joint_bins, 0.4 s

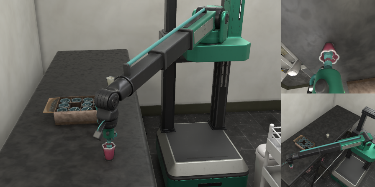R joints 38 81 223 216 0 -81 -31, 769 -553 691, 0 0 -100, -12 -99 0, 0. Torso joints 534. Camera 1776 -527 1314, -92 8 -38, 9 100 -1

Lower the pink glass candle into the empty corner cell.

128 134 126 126 128 122 128 0 128
